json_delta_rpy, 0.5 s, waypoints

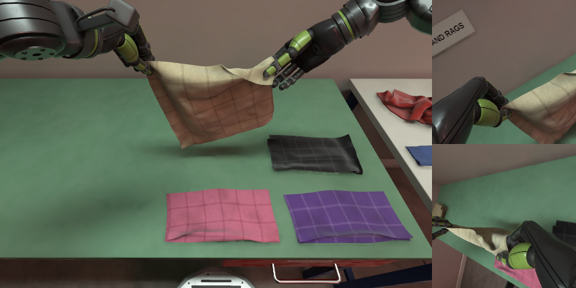R 472 -103 1164, -53 77 -36, 73 20 -65, 0, tips 15 41 125, 21 52 126, 4 49 127, -13 47 122, -28 49 109. L 487 141 1168, 29 -22 -93, -95 6 -31, 0, tips 15 -39 125, 21 -51 126, 4 -49 126, -13 -47 122, -28 -49 109. Base. Head 0 52. Camera 97 0 1404, 62 0 -78, 0 -100 0

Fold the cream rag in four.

{"right": {"position": {"x": 87.2, "y": 5.2, "z": -8.0}, "rotation": {"roll": -1.0, "pitch": -1.3, "yaw": -4.4}, "thumb": {"thumb_x": 1.7, "thumb_y": 21.3, "thumb_z": -8.3}, "index": {"index_x": -1.1, "index_y": -11.7, "index_z": -4.9}, "middle": {"middle_x": 0.9, "middle_y": -7.7, "middle_z": -3.9}, "ring": {"ring_x": 0.0, "ring_y": 0.8, "ring_z": 0.0}, "little": {"little_x": 0.3, "little_y": 0.9, "little_z": 0.0}}, "left": {"position": {"x": 102.3, "y": 7.9, "z": -4.9}, "rotation": {"roll": 2.1, "pitch": 0.7, "yaw": -0.4}, "thumb": {"thumb_x": 1.5, "thumb_y": -19.2, "thumb_z": -7.0}, "index": {"index_x": -1.3, "index_y": 11.8, "index_z": -4.6}, "middle": {"middle_x": 0.7, "middle_y": 5.0, "middle_z": -2.4}, "ring": {"ring_x": 0.0, "ring_y": -0.8, "ring_z": 0.0}, "little": {"little_x": 0.1, "little_y": -0.5, "little_z": -0.1}}, "head": {"pan": -0.1, "tilt": 0.0}}
